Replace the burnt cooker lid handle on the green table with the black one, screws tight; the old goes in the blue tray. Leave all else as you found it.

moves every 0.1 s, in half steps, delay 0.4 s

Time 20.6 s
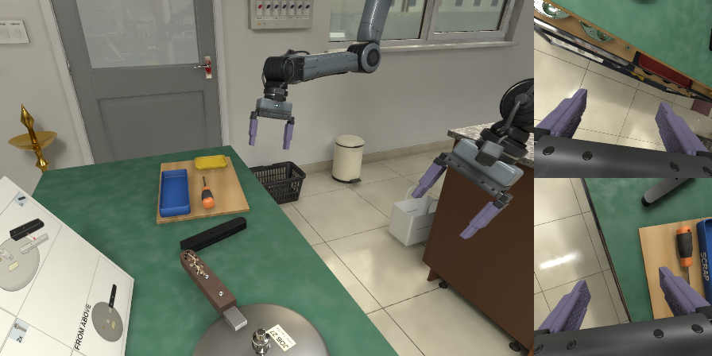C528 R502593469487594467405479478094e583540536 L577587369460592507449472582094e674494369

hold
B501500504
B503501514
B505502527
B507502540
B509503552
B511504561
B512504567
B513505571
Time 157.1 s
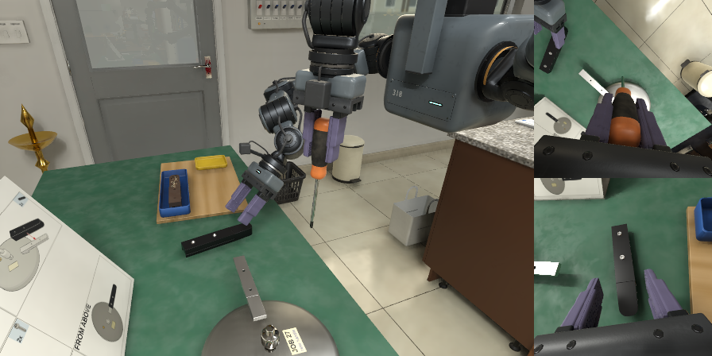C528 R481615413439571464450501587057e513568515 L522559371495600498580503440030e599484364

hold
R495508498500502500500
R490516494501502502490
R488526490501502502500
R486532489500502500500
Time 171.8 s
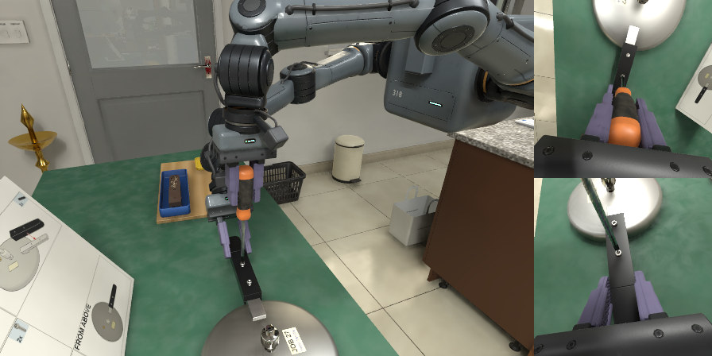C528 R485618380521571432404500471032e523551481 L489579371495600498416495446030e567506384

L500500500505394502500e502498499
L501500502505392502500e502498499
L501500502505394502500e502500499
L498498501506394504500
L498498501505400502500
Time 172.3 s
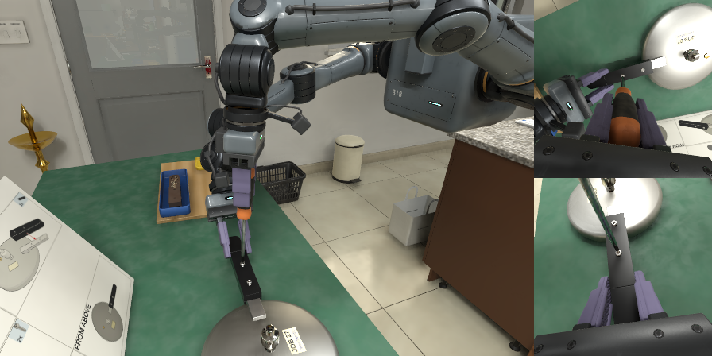C528 R485618380521571432404500471032e523550481 L490579371495600498504498400030e568506383

L500508500504438500500
L498516501500488500500e502502495
L499512498497544499500
L501506497495588498500
L502504499493606499500
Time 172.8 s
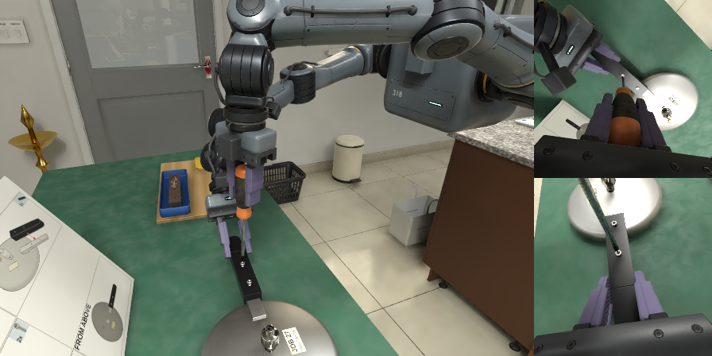C528 R485618380521571432404500471032e523551481 L489580372495600498579503439030e566509383

L501504497495608498500
L499504498495608498500
L500504500493610499500
L500504500493610499500e503494501
L499504498493610499500e495504503
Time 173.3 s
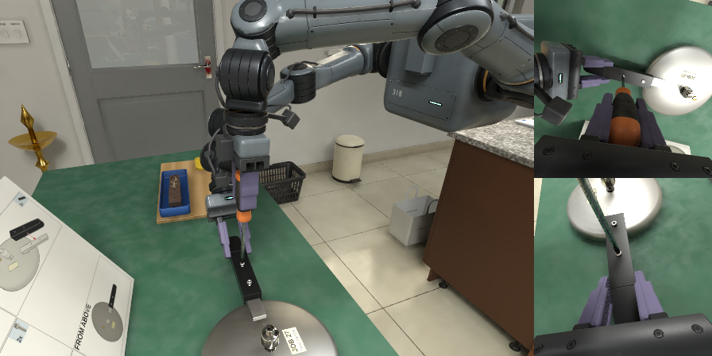C528 R485618380521571432404500471032e523550481 L489581371495600499517500401030e568505383

L497504499493610499500e496508500
L497504499493610499500
L497504499495610498500e498504501
L497504499493608499500e497506499
L498504501493608499500e496502502
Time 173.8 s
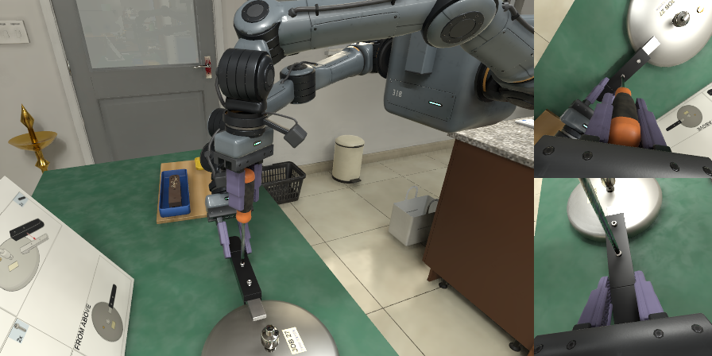C528 R485618380521571432404500471032e523551481 L489581371495600498423495436030e568503384

L498504501493610499500e501502497
L498504501495610498500e500502500
L498504501495610498500e500500500
L498504501495608498500e502500499
L498504501493610499500e501502497
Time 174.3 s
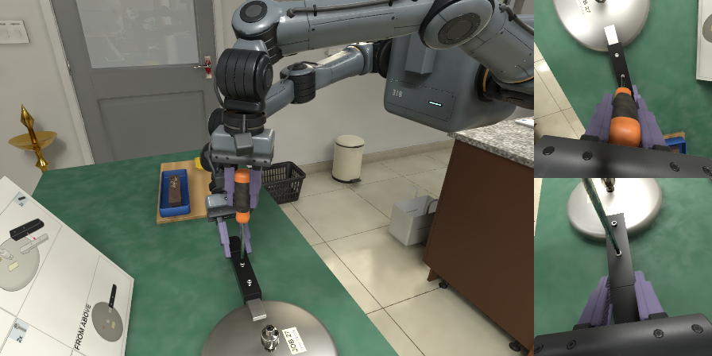C528 R485618380521571432404500471032e523550481 L489581371495600498406496535030e568504384

L501504502493610499500e502502495
L500504500495608498500e503500496
L500504500495610498500e501500497
L501504502495610498500e501502497
L501504502495608498500e504496498
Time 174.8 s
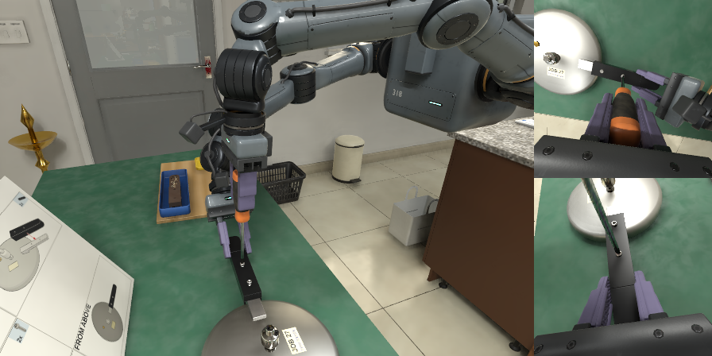C528 R485618380521571432404500471032e523550481 L489581372495600498483501599030e568504385

L500504500495600498500e502498499
L500504500497564499500
hold
hold
hold
